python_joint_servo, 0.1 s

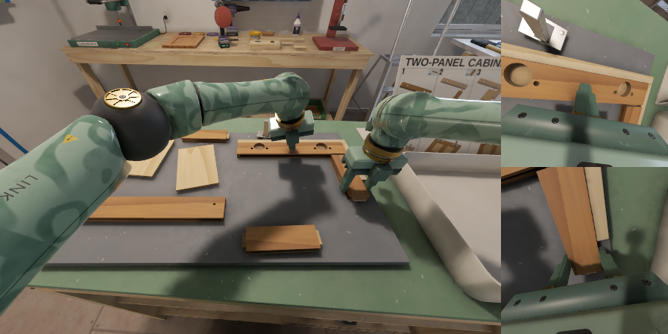R joints 119 55 -115 112 122 -91 81, 477 -272 34, 0 0 -100, 0 -100 0, 50. L joints 106 -10 -102 51 110 -72 84, 626 -128 52, 32 -24 -92, -4 -97 24, 0. Torso joints 242. Base. Head 0 47. Camera 185 1 417, 69 0 -72, 0 -100 0
right.servo_j([2.074, 0.961, -2.003, 1.950, 2.130, -1.594, 1.416])
right.gripper.move(0.050)
left.servo_j([1.849, -0.183, -1.779, 0.896, 1.928, -1.262, 1.470])
left.gripper.move(0.000)
torso.move(0.242)
base.move(0.000, 0.000, 0.000)
head.move(0.000, 0.813)

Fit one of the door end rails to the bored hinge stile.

right.servo_j([2.062, 0.950, -1.992, 1.919, 2.105, -1.578, 1.396])
right.gripper.move(0.039)
left.servo_j([1.819, -0.200, -1.784, 0.854, 1.928, -1.257, 1.440])
torso.move(0.241)
